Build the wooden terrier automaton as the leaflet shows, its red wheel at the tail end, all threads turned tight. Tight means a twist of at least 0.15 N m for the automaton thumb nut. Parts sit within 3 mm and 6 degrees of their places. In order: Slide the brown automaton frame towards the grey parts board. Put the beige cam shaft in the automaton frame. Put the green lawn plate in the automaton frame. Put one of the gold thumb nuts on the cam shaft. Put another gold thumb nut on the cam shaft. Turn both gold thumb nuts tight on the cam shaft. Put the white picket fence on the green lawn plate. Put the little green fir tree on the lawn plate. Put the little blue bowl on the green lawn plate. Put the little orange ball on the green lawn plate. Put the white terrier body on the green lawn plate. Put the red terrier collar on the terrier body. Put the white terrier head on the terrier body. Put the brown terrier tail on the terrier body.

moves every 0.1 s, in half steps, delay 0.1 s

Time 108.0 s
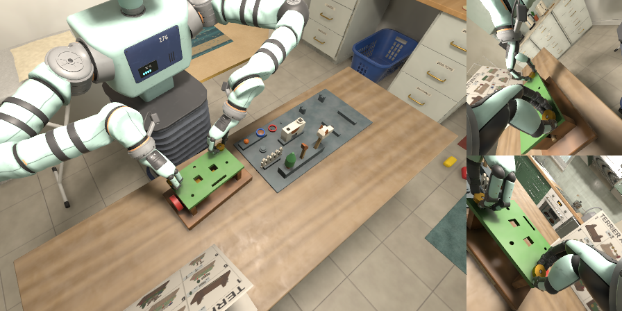C557 R457647327500600502560501420018t511524604i520554605m505554605e375603313 L489647355501600500583499555017t514475604i520447605m505445605e542597431

R505496506498608500500t504514496i499493498m500492497 L498496502500608502500t498491497i500502499
R504494504496580500500t505515496i499492498m500491497 L498496500500580502500t498492498m500503499
R504494504496534502500 L496496500500536502500i500501500
R502494504498508502500i499494498 L496496502t497492498
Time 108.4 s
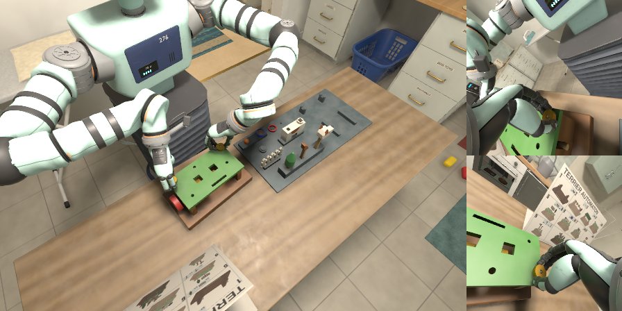C557 R457647327500600500508500400017t511524604i519554605m505554605e393594312 L489647355499600499600501502017t515476604i520447605m505445605e536603422

Rt506514496m500492497 Lt497490497
Rt505512497i500495499m500494498 Lt497492498m500502499
Rt502506499i500497499m500497499 Lt498496499m500501500
R504496504t499500500i500499500m499500500 L496496502500502500500t500501500i500500499m500499500
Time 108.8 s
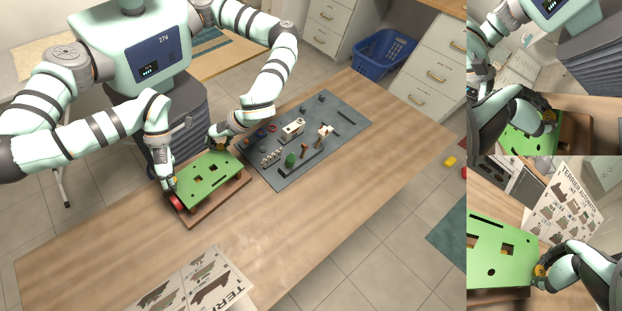C557 R457647327500600500507500400018t511524604i520554605m505554605e393593312 L489647355500600499600500501018t514476604i520447605m505445605e536603422

Rt500499500i500501500m500501500 Lt500501500i500499500
Rt500499500i500502500m500502500 L498498502502498500500t500501500i500498500m500498500
R503496506500474498500t501498500i500503500m501502500 L498498502502472500500t499502500i500497501m500497500
R501496506502434500500t501497500i500503500m500503500 L498498502500434498500t499503500i500496500m500496500
